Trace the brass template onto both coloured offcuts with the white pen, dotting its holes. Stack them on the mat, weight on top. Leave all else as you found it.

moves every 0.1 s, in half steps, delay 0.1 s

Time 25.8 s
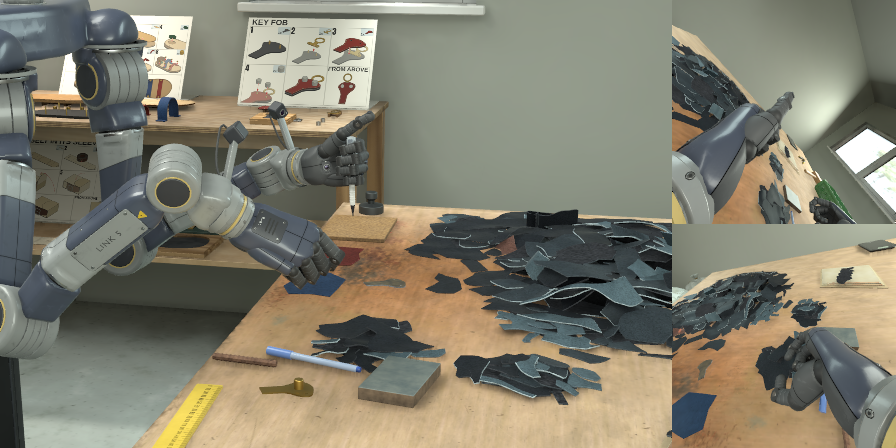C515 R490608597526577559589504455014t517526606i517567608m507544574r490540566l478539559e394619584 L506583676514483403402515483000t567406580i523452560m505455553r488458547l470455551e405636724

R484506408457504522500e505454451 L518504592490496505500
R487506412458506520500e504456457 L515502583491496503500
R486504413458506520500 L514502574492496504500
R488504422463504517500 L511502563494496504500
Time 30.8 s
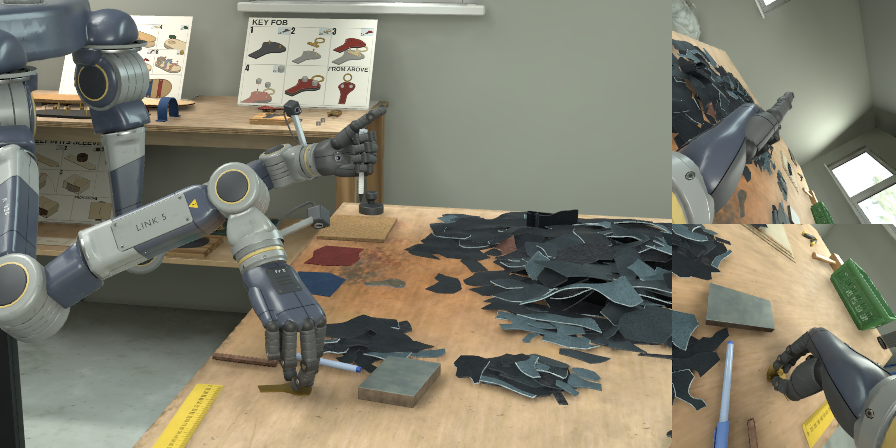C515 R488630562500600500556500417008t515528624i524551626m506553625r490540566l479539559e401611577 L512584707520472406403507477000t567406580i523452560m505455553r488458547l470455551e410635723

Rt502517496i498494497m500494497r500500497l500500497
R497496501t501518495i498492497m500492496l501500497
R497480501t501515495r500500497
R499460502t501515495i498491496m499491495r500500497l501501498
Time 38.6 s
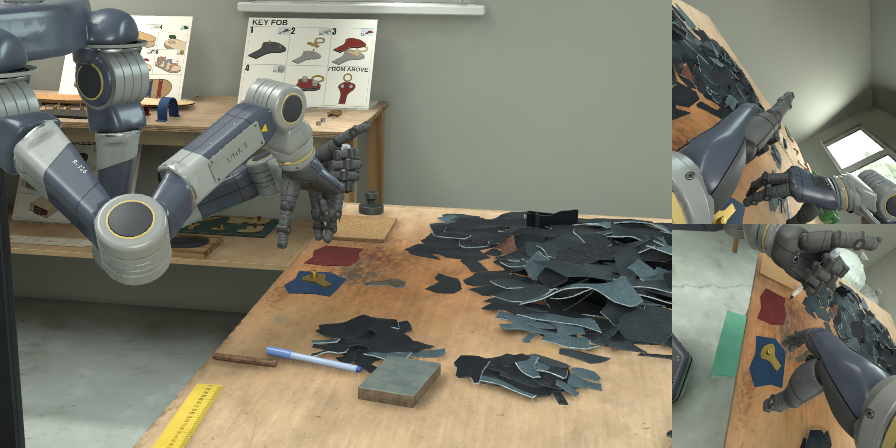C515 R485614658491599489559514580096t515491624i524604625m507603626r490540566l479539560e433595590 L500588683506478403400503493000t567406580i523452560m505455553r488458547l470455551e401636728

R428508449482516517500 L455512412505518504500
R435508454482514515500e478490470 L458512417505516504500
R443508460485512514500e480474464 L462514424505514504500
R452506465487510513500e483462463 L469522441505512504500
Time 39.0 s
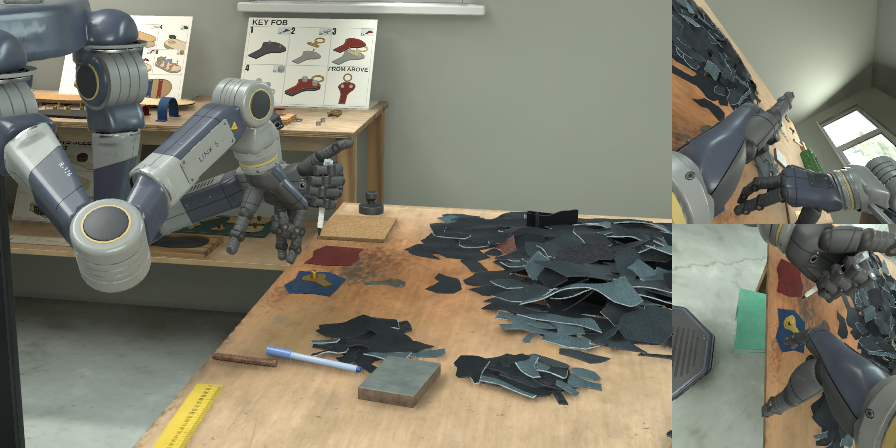C515 R469616646478595478565532569096t515488623i524606624m507607625r490540566l479539560e427595582 L491591663494482402400499506000t567406580i523452560m505455553r488458547l470455551e400637730

R461504472489510509500e485462468 L478532457503508503500
R471502480491508508500e489470475 L488538479
R479502487494504506500e493478483 L496538494500502500500
R489500494e498488493 L499532502
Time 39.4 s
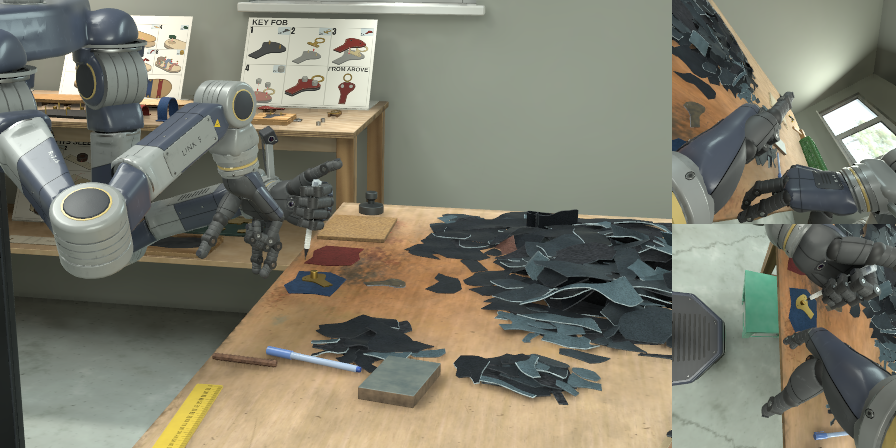C515 R460617639469591471567543561096t515488623i524606624m507607625r490540566l479539560e423586574 L486599653488484402401497513000t567406580i523452560m505455553r488458547l470455551e398636732

L499522502
hold
hold
hold
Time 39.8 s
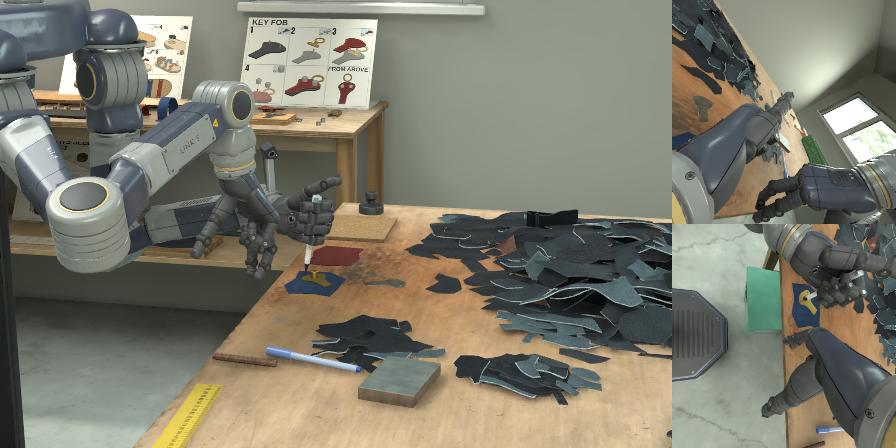C515 R459617638468590471567544561096t515488623i524606624m507607625r490540566l479539560e423586574 L486603653487484402401497513000t567406580i523452560m505455553r488458547l470455551e397636733

R498500499
Ri500501500
Rt517505501i500507497m500503499r500500501
Rt547537497i501520489m499515497r500498514l500499506
Rt560568481i502530481m499527492r496524546l496508530 L499500502
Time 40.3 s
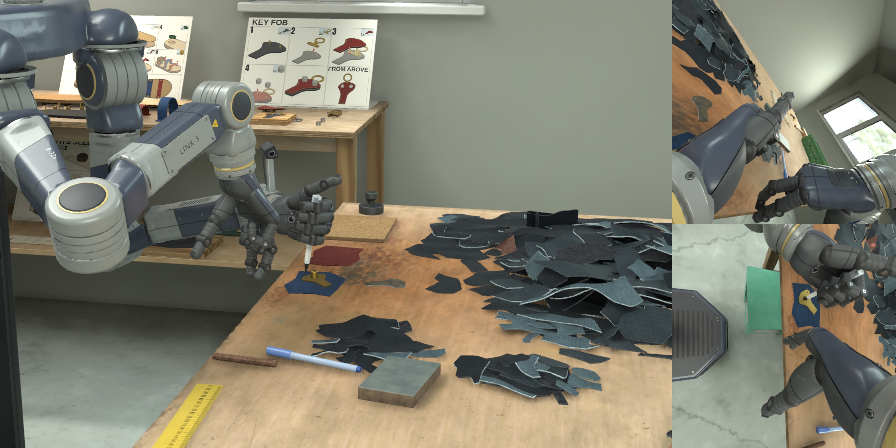C515 R459617638468590471567544561096t518489623i524606624m507607625r490540566l479539560e423586574 L486603653487484402401497513000t567406580i523452560m505455553r488458547l470455551e397636733

Rt541590461i503532475m498538482r492574548l487542544
Rt500585454r492605515l479573526
Ri501511488l483575497
Rt479525486m499508492
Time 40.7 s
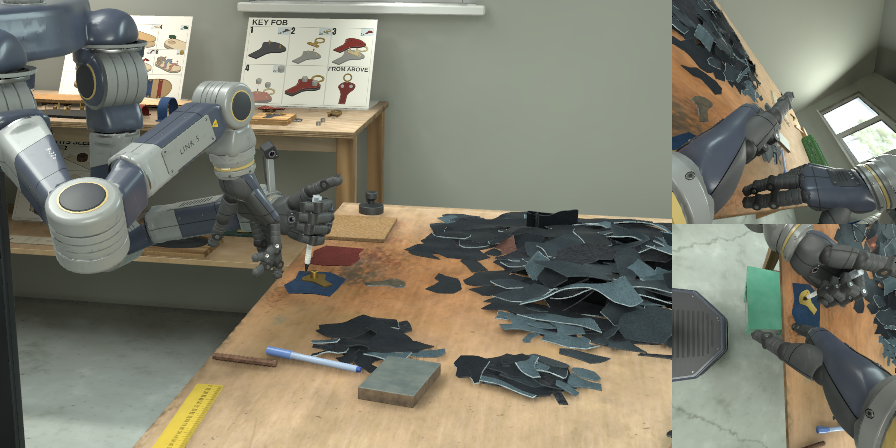C515 R459617638468590471567544561040t574588582i526639602m505647608r482624614l462591604e423586574 L486603653487484402401497513000t567406580i523452560m505455553r488458547l470455551e397636733

Rt488507498i500504496r500510490l499518487
R497502501501500498500t494503499l501505495
R497514501508500490500l501502498
R497530501517500480500i500503497m500501499
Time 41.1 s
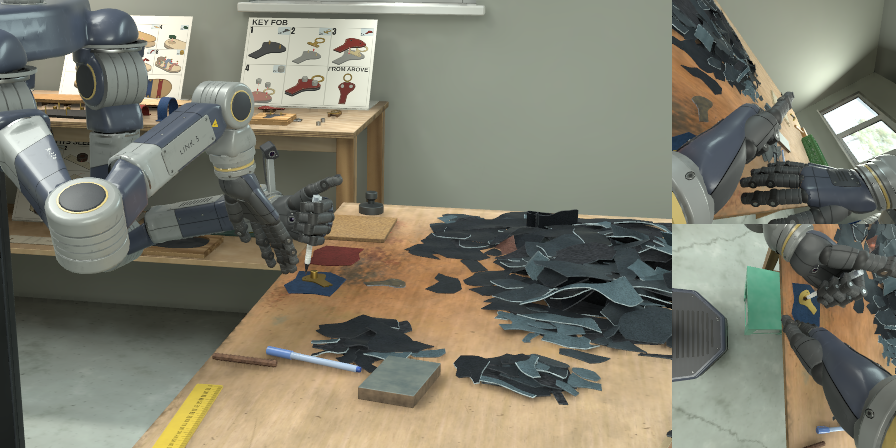C515 R459618638469591471567542561030t557602575i526642599m504653603r482645598l459622586e421588573 L486603653487484402401497513000t567406580i523452560m505455553r488458547l470455551e397636733

R498546499524500472500t499501500
R498556499530500468500t500501499i500502497
R498554499530500468500e376582506
R497546501525500470500i501500500 L497498501
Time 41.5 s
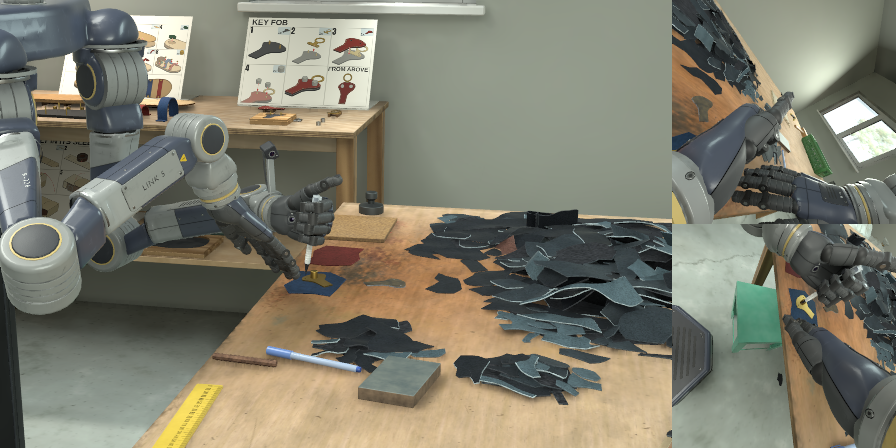C515 R460627639486598487573519566030t556603575i526644597m504654602r482645597l460623585e405601571 L486603653487484402401497513000t567406580i523452560m505455553r488458547l470455551e397636733

R497536501518500476500t499500500i500499501
R499526502514500483500t501499500i500499501
R499514502507500492500t499500500
hold
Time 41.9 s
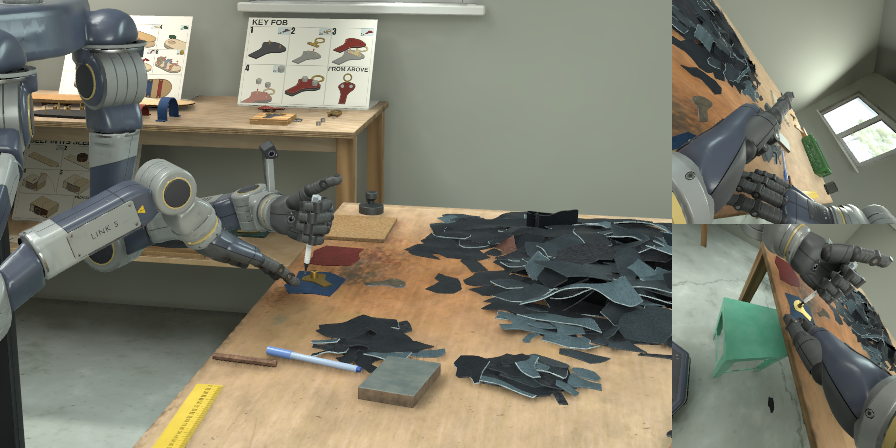C515 R460635640503600503574496567029t555604574i527643597m504654602r482645597l460623585e384613575 L486603653487484402401497513000t567406580i523452560m505455553r488458547l470455551e397637733

hold
hold
hold
R504500506
R513502513
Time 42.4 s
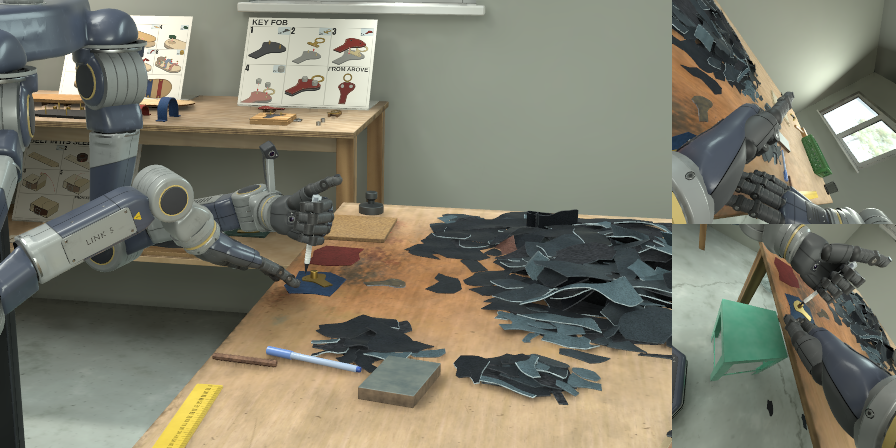C515 R461636640504600504574494567029t555604574i527643597m504654602r482645597l460623585e383613575 L486603653487484402401497513000t567406580i523452560m505455553r488458547l470455551e397637733

R516504516
R514504515
R508504509
R501504503
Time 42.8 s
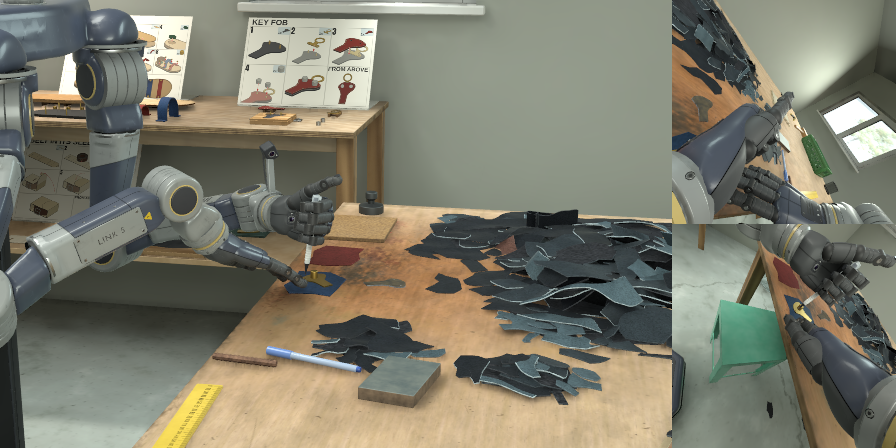C515 R464637643504600503574495567029t555604574i527643597m504654602r482645597l460623585e387614576 L486603653488484402401497513000t567406580i523452560m505455553r488458547l470455551e397637733

R496508499
R496510499
R496510501
R496510501
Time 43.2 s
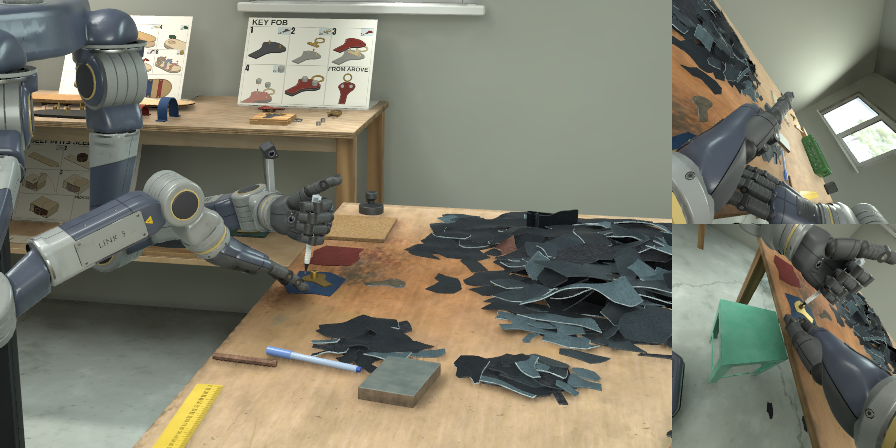C515 R464639642504600504574494567030t555604574i527643597m504655600r482645597l460623585e385615577 L486603653487484402401497513000t567406580i523452560m505455553r488458547l470455551e397637733

R496512499m501498503
R498512499m501497504
R498510499m501495506
Rm501494507
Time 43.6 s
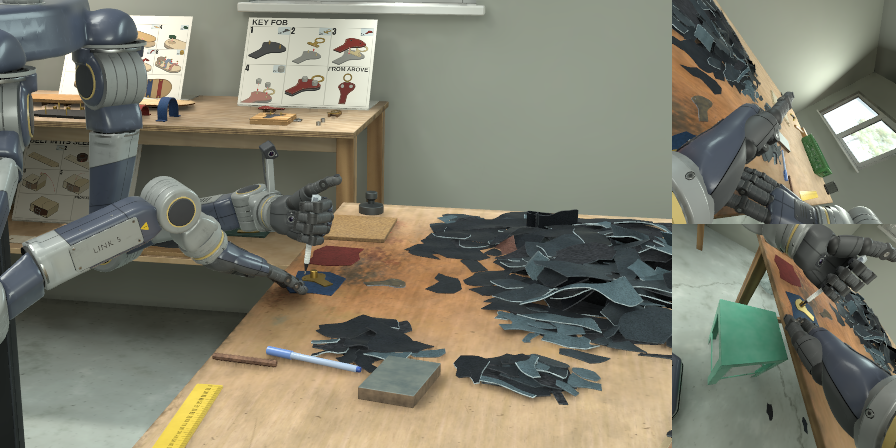C515 R463640642506600505574492567032t555604574i527644596m504657597r482645597l460623585e383616578 L486603653487484402401497513000t567406580i523452560m505455553r488458547l470455551e397637733

Rm501493508
Rm501492509
Ri500499501m501491510
Rm501490511
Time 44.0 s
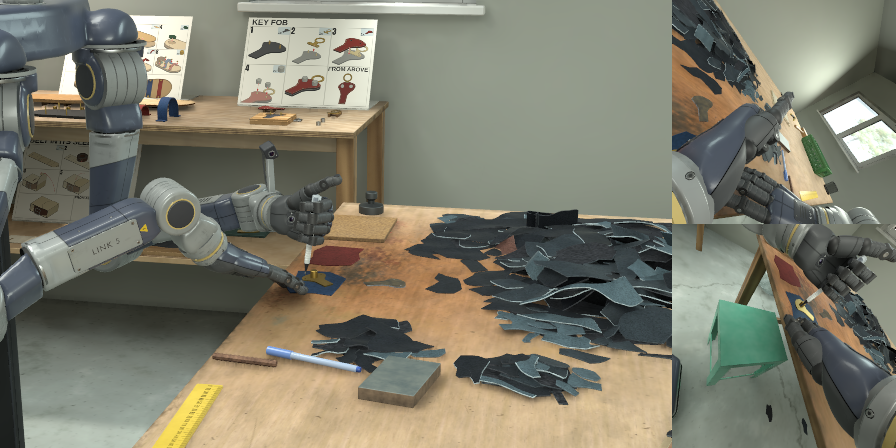C515 R464640642506600505574492567031t555604574i527644596m504657597r482645597l460623585e383616578 L486603653488484402401497513000t567406580i523452560m505455553r488458547l470455551e397637733

Ri500499501 L499502502
Rm501489512
Rm501488513
L498502499
Rm501487514
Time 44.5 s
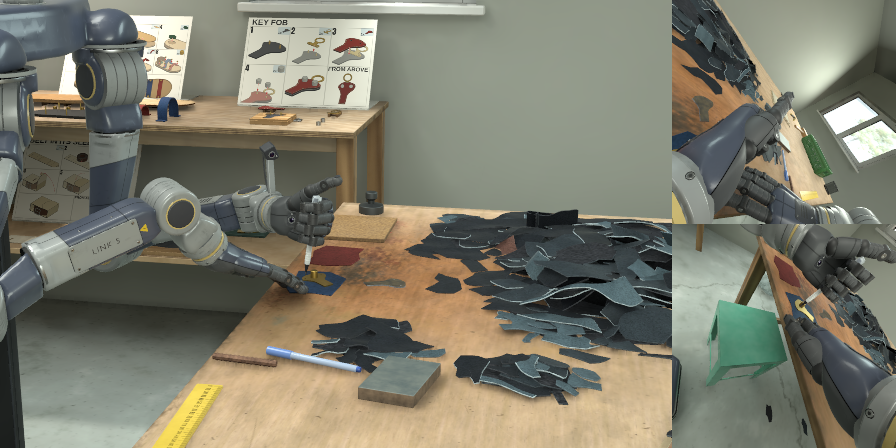C515 R464640642506600505574492567031t555604574i527643597m504656598r482645597l460623585e383616578 L486603653488484402401497513000t567406580i523452560m505455553r488458547l470455551e397637733

Rm501487514 L497502501
Rm501486515 L499502502
hold
Rm501485515
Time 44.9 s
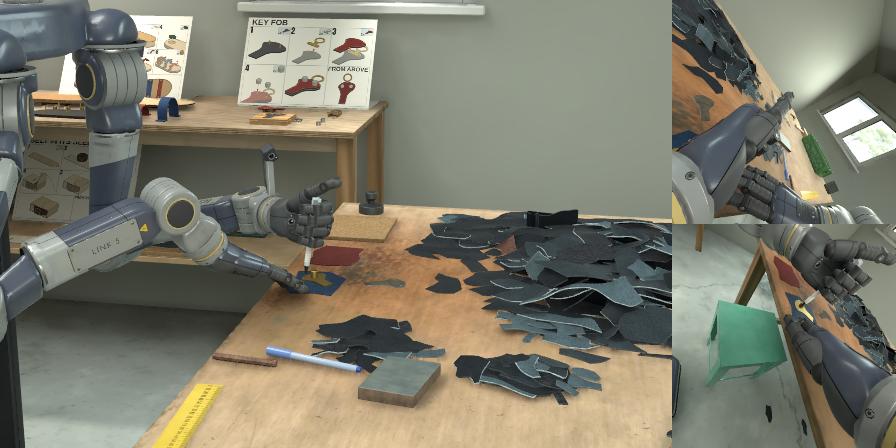C515 R464640642507600505574491567030t555604574i527643597m504656599r482645597l460623585e383616578 L486604653487484402401497513000t567406580i523452560m505455553r488458547l470455551e397637733

Rm501485515
Ri500501500m501484515
Rm501484515
Rm501484515
Ri500500499m501484515
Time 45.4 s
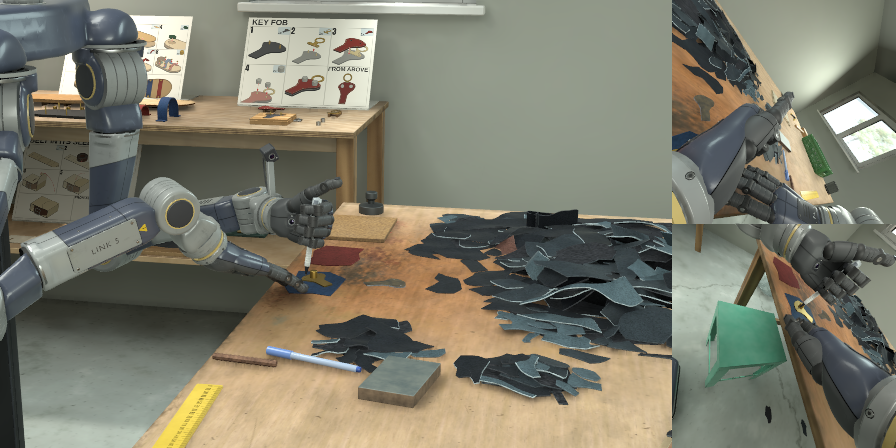C515 R464640642507600506574491567030t555604574i527644597m504654600r482645597l460623585e383616578 L486604653488484402401497513000t567406580i523452560m505455553r488458547l470455551e397637733

Ri500499500m501484515
Rm501483516
L497500501
hold
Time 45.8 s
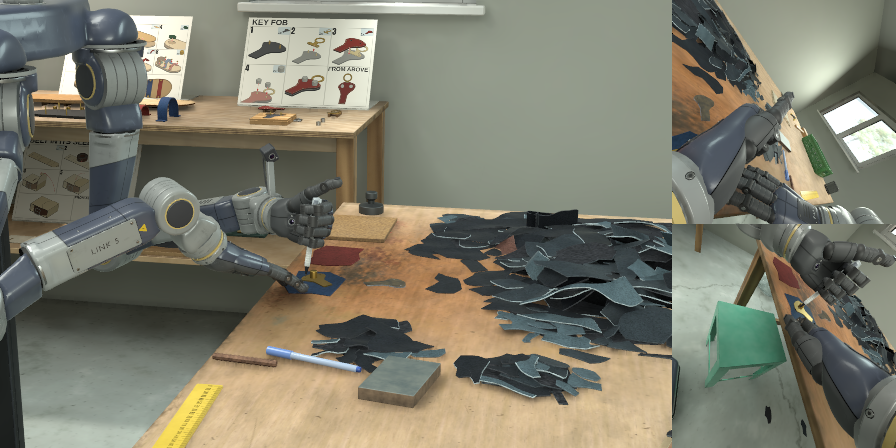C515 R464640642507600506574491567030t555604574i527643597m504654601r482645597l460623585e383616578 L486604653488484402401497513000t567406580i523452560m505455553r488458547l470455551e397637733

L497500501
Rm501483516
L497502501
Rm501482516 L497504501
L498504499
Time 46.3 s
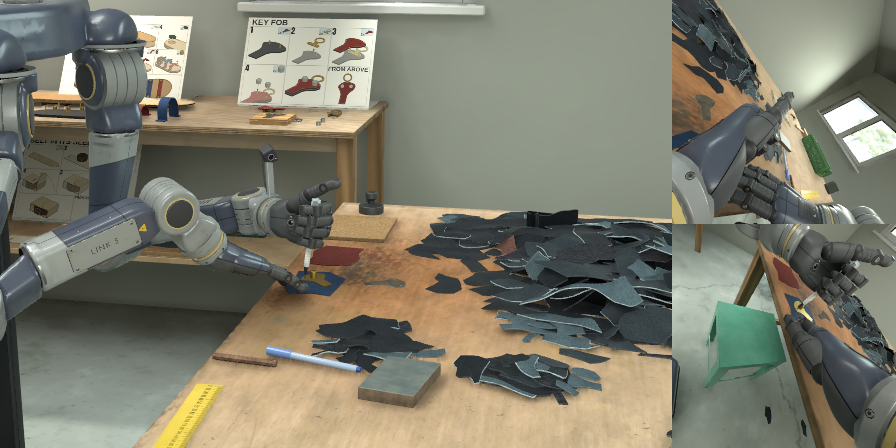C515 R464640642507600506574491567029t555604574i527643597m504654601r482645597l460623585e383616578 L486604654488484402401497513000t567406580i523452560m505455553r488458547l470455551e397636733

Rm501482516 L500504500
hold
hold
Rm501483516 L497498501i500499499m500499499r500499501
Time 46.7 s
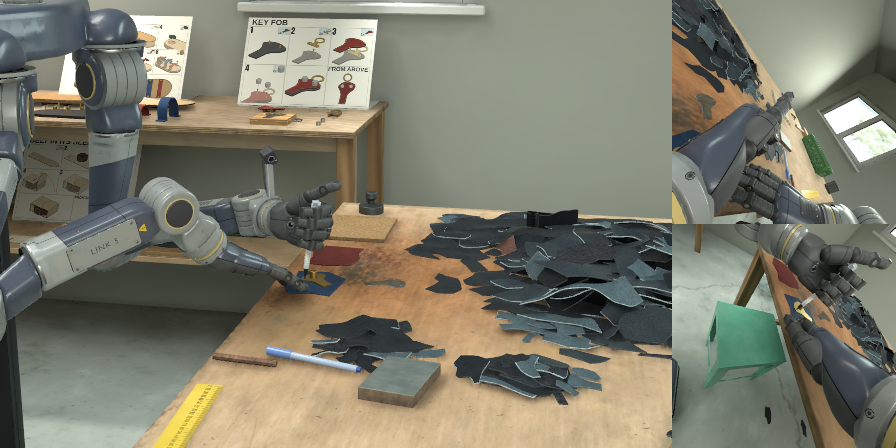C515 R464640643508600506574490567029t555604574i527643597m504653602r482645597l460623585e383616578 L486605654487484402401497513000t567406580i523452560m505455553r488458547l470455551e397636733

L500494500i500499497m500497499r500498499
L500492500
L500490500m500497499
Rm501482516 L499484502
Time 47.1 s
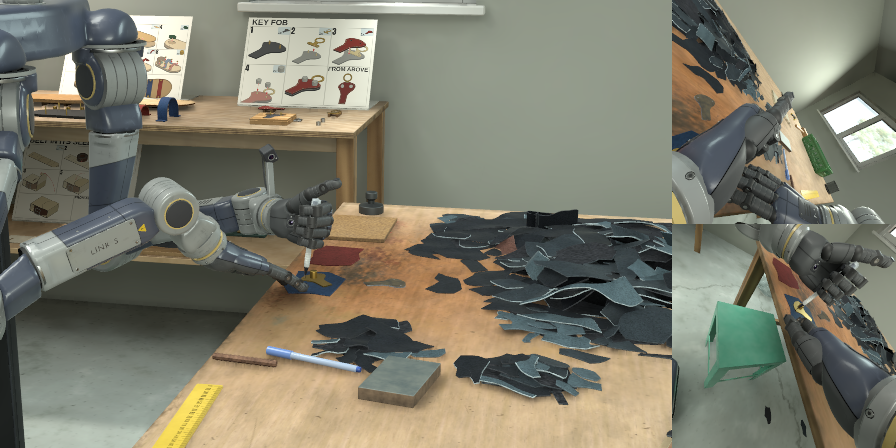C515 R464640642508600506574490567029t555604574i527643597m505654602r482645597l460623585e383616578 L486604653487484402401497513000t567406580i523452559m505455553r488458547l470455551e397637733

L501478503
L508480509
L515486513m500498499
L520492517i500499498r499499499l500500499
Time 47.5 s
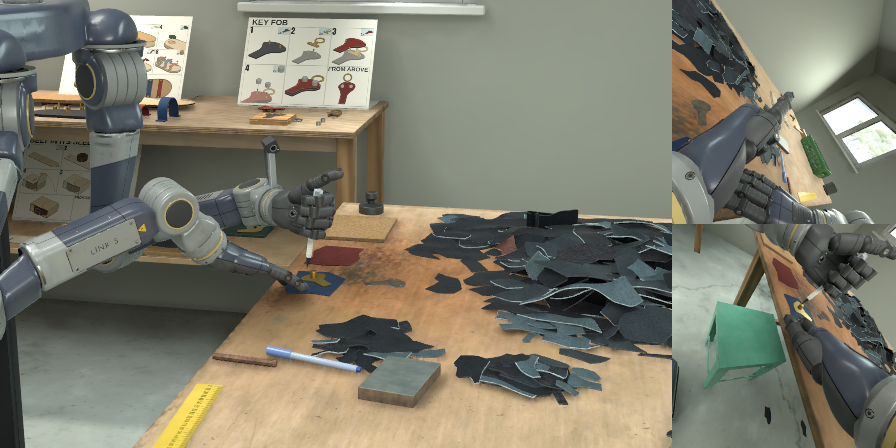C515 R464640642508600506574490567029t555604574i527643597m505653602r482645597l460623585e383616578 L487600655487484402401497513000t567406580i523452559m505456553r488458547l470455551e398637732

L523498520
L520508517
L513516511
L506518506
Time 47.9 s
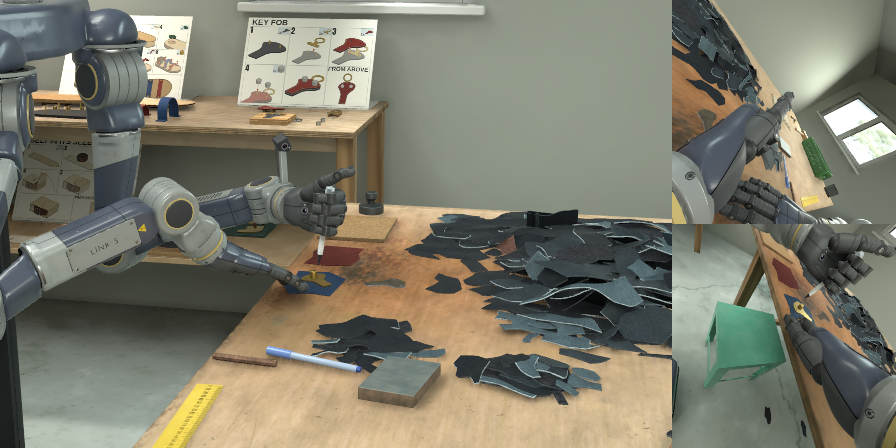C515 R464640642508599506574490567029t555604574i527643597m505653602r482645597l460623585e383616578 L492601658487484402401497513000t567406580i523452559m505456553r487458547l470456551e401637729

Rm500483515 L501516503
L500510500
L498504499
hold
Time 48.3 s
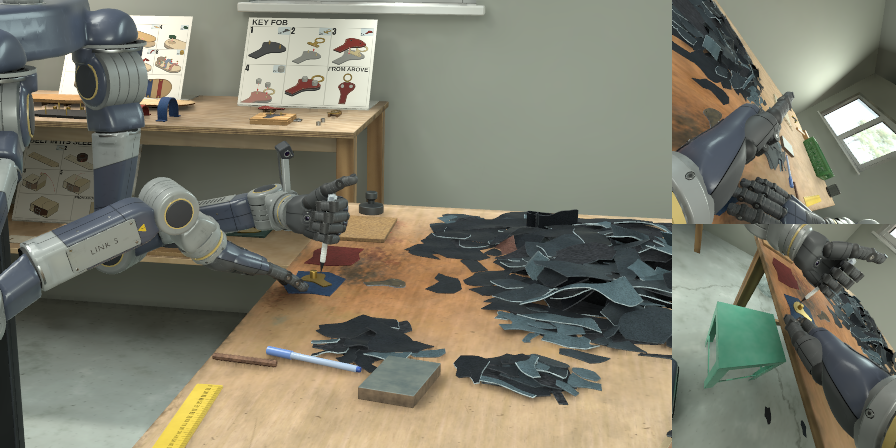C515 R464640643508600506574490567029t555604574i527643597m504653602r482645597l460623585e383616578 L493604659488484402401497513000t567406580i523452559m505456553r487458547l470456551e400637729

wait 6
Rm501483514 L501500498
hold
hold
hold
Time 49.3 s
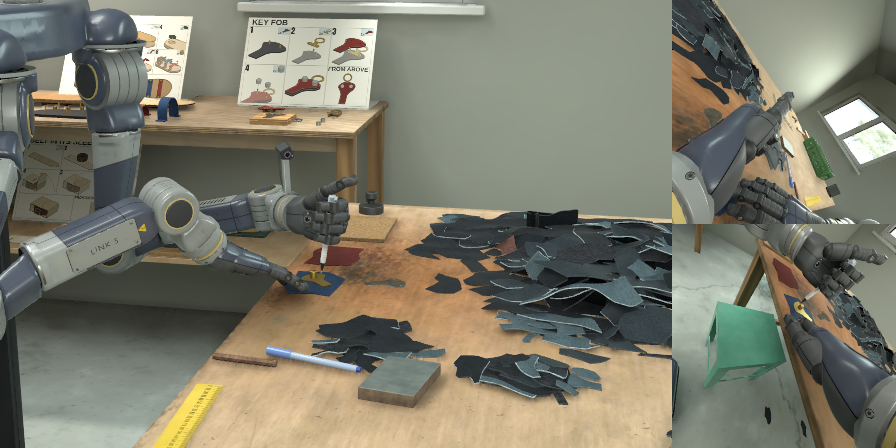C515 R464640643508600506574490567029t555604574i527643597m504653602r482645597l460623585e383616578 L493604658487484402401497513000t567406580i523452559m505456553r487458547l470456551e401637729

Rm501484515 L497502501
L497504501
L497504501
L498504499
hold
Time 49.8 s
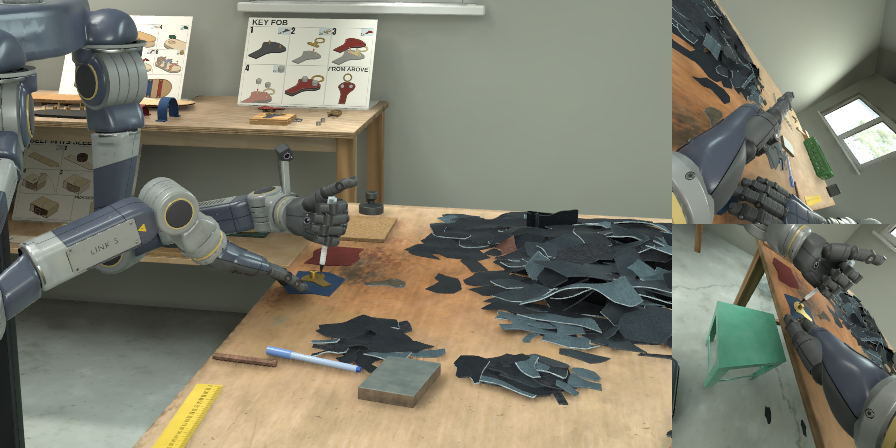C515 R464640642508600506574490567029t555604574i527643597m505653602r482645597l460623585e383616578 L492605658487484402401497513000t567406580i523452559m505456553r487458547l470456551e400637729

hold
Li500499499m500499500r500499502l500500501
L499500502
Rm500484515 Li500499497m500498499r500498499l500499499
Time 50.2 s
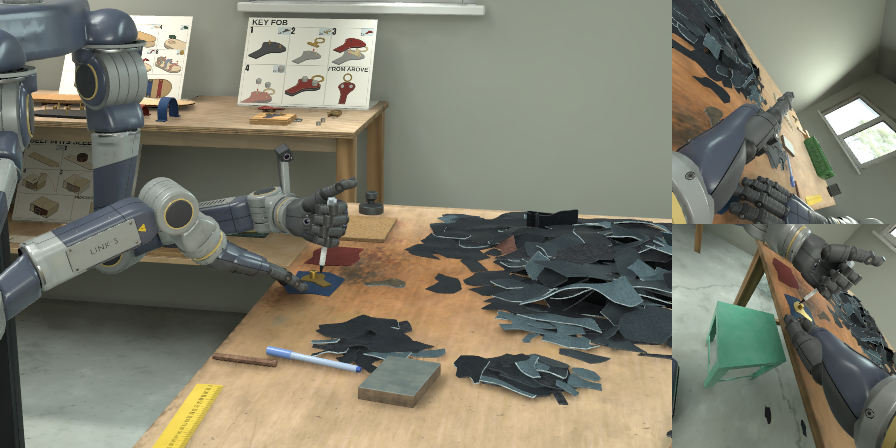C515 R464640642508600506574490567029t555604574i527643597m505653602r482645597l460623585e383616578 L492605658487485402401497513000t567406580i523452560m505456553r487458548l470456551e400637729

L499498502
L500496500
L500494500
L500490500
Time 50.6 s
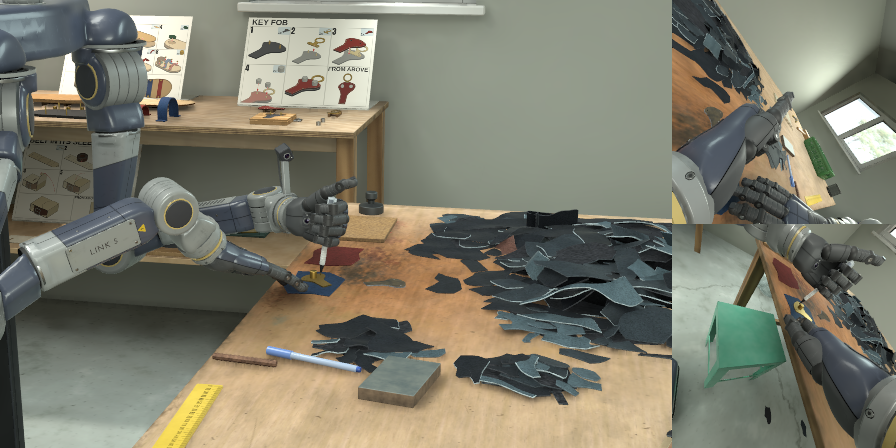C515 R464640642508600506574490567029t555604574i527643597m504653602r482645597l460623585e382616578 L492605658487484402401497513000t567406580i523453559m505456553r487458547l471456551e400637729

L499484502
L498480499
L491480495
L485482489
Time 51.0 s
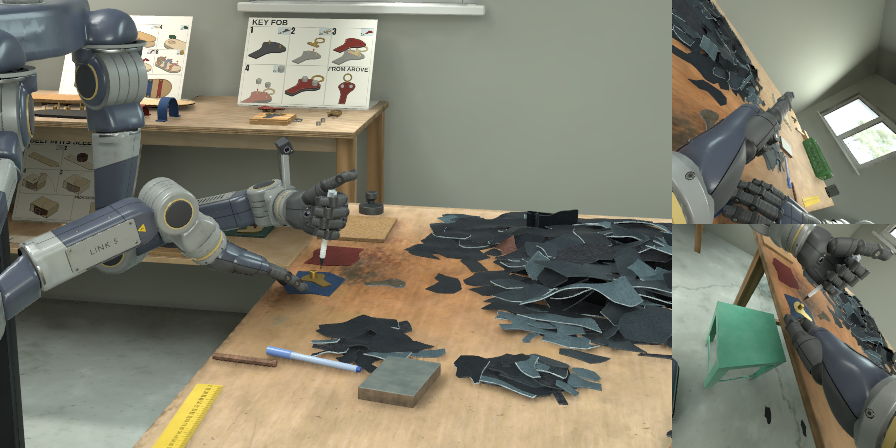C515 R464640642508600506574490567029t555604574i527643597m504653602r482645597l460623585e382616578 L492601658488484402401497513000t567406580i523453559m505456553r487458547l471456551e401636729

L480490485
L476496482
L475500481
L476502482
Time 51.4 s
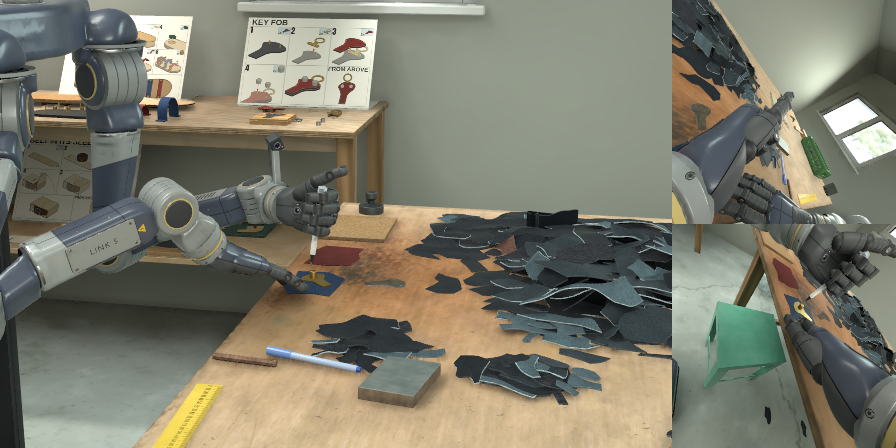C515 R464640642508600506574490567029t555604574i527643597m504653602r482645597l460623585e382616578 L487599654487484402401497513000t567406580i523453559m505456553r487458547l471456551e399637731

L482510486
L488518492
L495520496
L498516499
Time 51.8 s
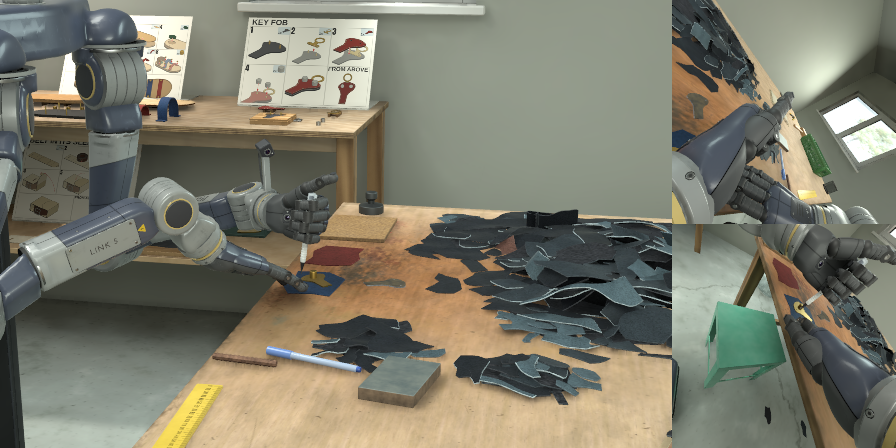C515 R464640642508600506574490567029t555604574i527643597m504653602r482645597l460623585e382616578 L485602651488484402401497513000t567406580i523453559m505456553r487458547l471456551e397637733

hold
hold
L499500502
hold
Rm500485514
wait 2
L500500500
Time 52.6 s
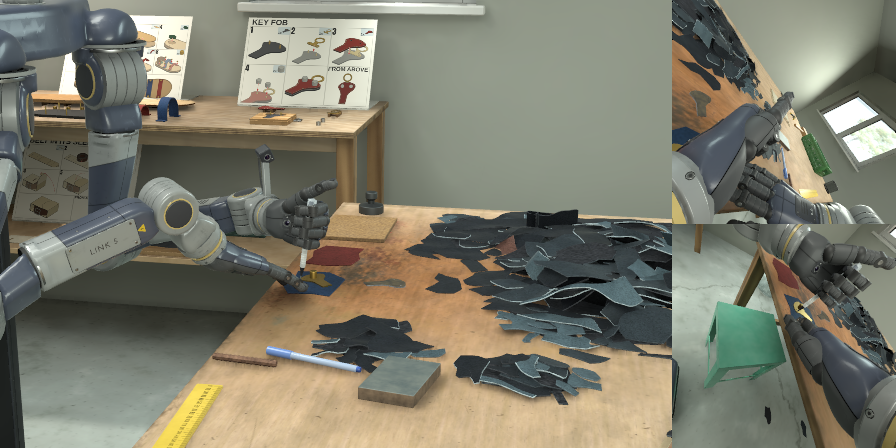C515 R464640642508600506574490567029t555604574i527643597m504653602r482645597l460623585e382616578 L485604651487484402401497513000t567406580i523453559m505456553r487458547l471456551e397636734

L498502499
hold
L497504501
L499504502
L499504502
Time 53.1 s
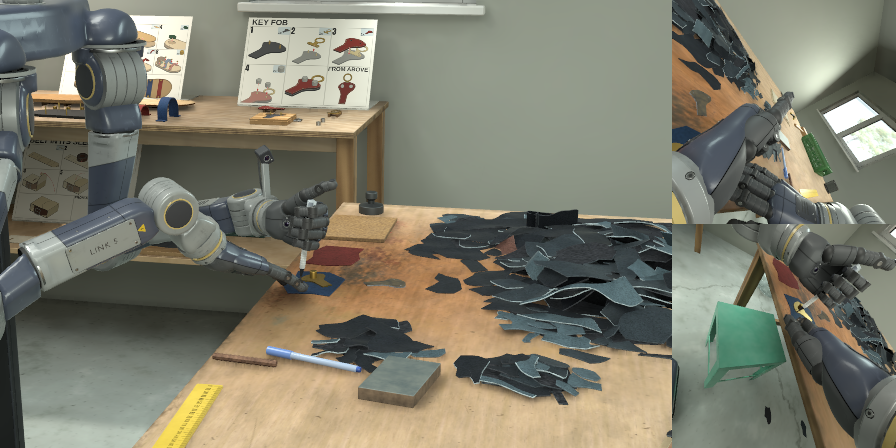C515 R464640642508600506574490567029t555604574i527643597m504653602r482645597l460623585e382616578 L484605651487484402401497513000t567406580i523453559m505456553r487458547l471456551e396636734

L500502500
L503500499
L505500497
L505500497
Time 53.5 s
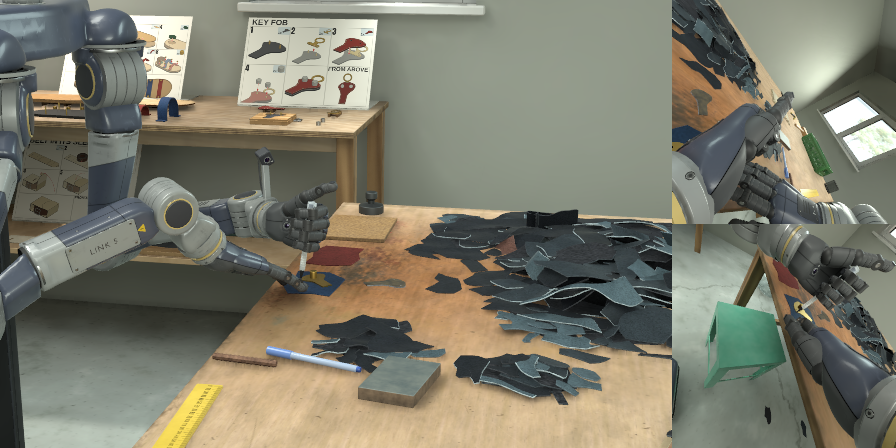C515 R464640642508600506574490567029t555604574i527643597m504653602r482645597l460623585e382616578 L485605651487484402401497513000t567406580i523453559m505456553r487458547l471456551e396636734

L507500498
Rm501485514 L507500498i500499499m500499500r500499502l500500501
L509500499
L507500498r500499501
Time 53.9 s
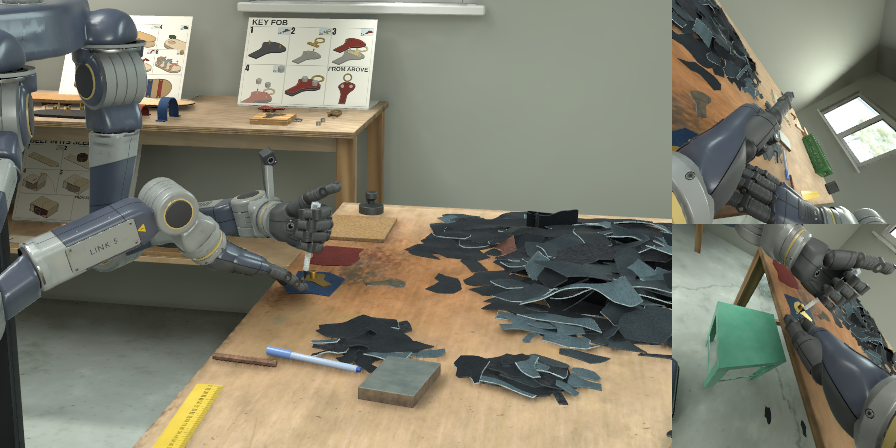C515 R464640642508600506574490567029t555604574i527643597m504653602r482645597l460623585e382616578 L486605650488484402401497513000t567406580i523453559m505456553r487458547l471456551e398637732

L507498498i500499497m500497499r500499497l500499498
L507498498i500499499m500499500r500499500l500499500
L508500496r500499500
Rm500485514 L506500496i501499497m500497499r500498499l500499499
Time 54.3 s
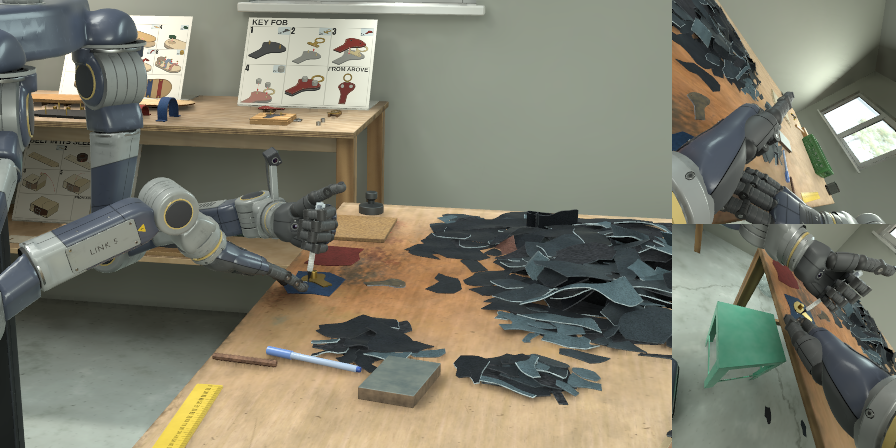C515 R464640642508600506574490567029t555604574i527643597m505653602r482645597l460623585e382616578 L488605650487484402401497513000t567406580i523452559m505456553r487458547l471456551e399637731

L506500496
L505500497
L503498497i500499497
L504498495
